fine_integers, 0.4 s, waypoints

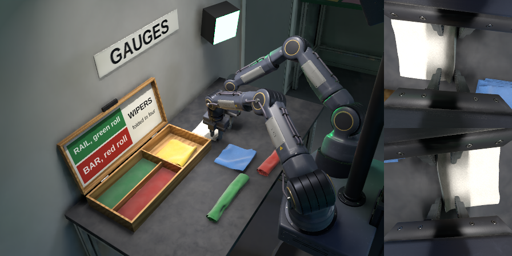R 596 -228 15, 9 12 -99, 100 0 9, 31. L 593 -136 16, 9 -12 -99, -100 -2 -9, 30. Base. Camera -96 942 1068, 48 -63 -62, -82 -56 -7
59561,-22758,1540,-21891,-22072,-2345,3092,59308,-13598,1627,22122,-21883,2375,3030,0,0,0

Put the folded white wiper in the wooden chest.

59568,-22762,1537,-21893,-22072,-2342,1993,59570,-13581,1567,22108,-21862,2333,1649,2,84,0
